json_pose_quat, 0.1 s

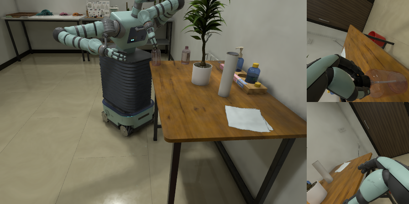R 482 -379 874, 63 75 -21, 77 -64 0, 81, tips 13 -10 103, 18 89 104, 3 90 105. L 471 -125 881, 25 34 -90, -80 60 0, 21, tips 13 -21 105, 20 -55 106, 5 -54 105. Base. Camera 1325 -1025 1180, -60 63 -49, 71 70 2
{"right": {"position": [0.482, -0.379, 0.874], "rotation": [0.267, -0.704, -0.328, -0.570], "gripper": 0.081, "thumb": [0.013, -0.010, 0.103], "index": [0.018, 0.089, 0.104], "middle": [0.003, 0.090, 0.105]}, "left": {"position": [0.471, -0.125, 0.881], "rotation": [0.195, -0.435, 0.874, 0.099], "gripper": 0.021, "thumb": [0.013, -0.021, 0.105], "index": [0.020, -0.055, 0.106], "middle": [0.005, -0.054, 0.105]}, "base": [0.000, 0.000, 0.000]}

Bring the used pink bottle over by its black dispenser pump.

{"right": {"position": [0.482, -0.378, 0.874]}, "left": {"position": [0.472, -0.124, 0.882], "gripper": 0.007, "thumb": [0.015, -0.042, 0.098], "index": [0.018, -0.043, 0.102], "middle": [0.005, -0.045, 0.102]}, "base": [0.002, 0.007, -0.008]}
